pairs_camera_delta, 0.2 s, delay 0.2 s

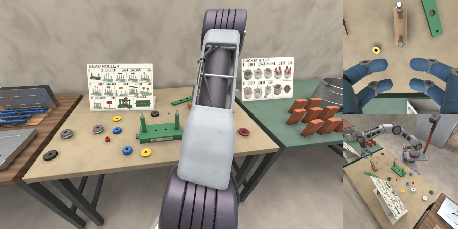R 235 -200 845, 1 80 60, -13 -59 79, 32, tips 18 -26 131, 18 22 130, -18 22 130, -18 -22 130. Head -56 37. Camera 530, 0 -80 -60

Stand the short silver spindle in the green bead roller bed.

position x=-5 y=+3 z=+1 rotation rx=+0.2 ry=-0.1 rz=-0.1 grip=-9 thumb thumb_x=+0 thumb_y=+5 thumb_z=+0 index index_x=+0 index_y=-1 index_z=+0 middle middle_x=+0 middle_y=-1 middle_z=+0 ring ring_x=+0 ring_y=+0 ring_z=+1 | head pan=+0.1 tilt=+0.0
